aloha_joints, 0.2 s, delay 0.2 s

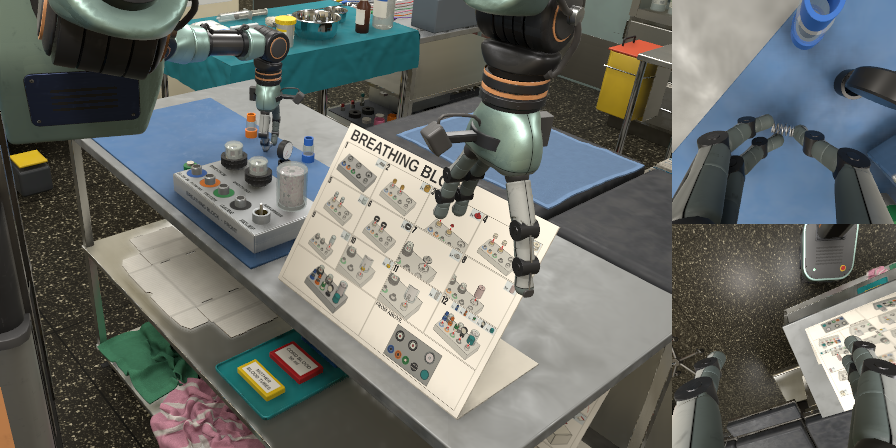R joints -14 129 120 118 -59 -63, 411 -385 363, 0 0 -100, 0 100 0, 126, tips 0 -75 146, 12 74 147, -12 74 147. L joints 18 42 55 40 -81 40, 450 593 36, 0 0 -100, -45 -89 0, 14, tips 0 18 145, 12 -19 147, -12 -7 146. Torso joints 861. Base. Camera 40 -907 736, 32 80 -51, 94 -34 6
[0.314, 0.735, 0.952, 0.699, -1.409, 0.697, 0.11, 0.000, 0.018, 0.145, 0.012, -0.019, 0.147, -0.012, -0.007, 0.146, -0.247, 2.250, 2.092, 2.065, -1.030, -1.102, 1.00, 0.000, -0.075, 0.146, 0.012, 0.074, 0.147, -0.012, 0.074, 0.147, 0.861, 0.000, 0.000, 0.000]

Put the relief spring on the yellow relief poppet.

[0.136, 0.846, 1.093, 0.849, -1.387, 0.494, 0.07, 0.000, 0.015, 0.144, 0.012, -0.016, 0.146, -0.012, -0.006, 0.145, -0.248, 2.251, 2.091, 2.066, -1.029, -1.103, 1.00, 0.000, -0.075, 0.146, 0.012, 0.074, 0.147, -0.012, 0.074, 0.147, 0.861, 0.000, 0.000, 0.000]
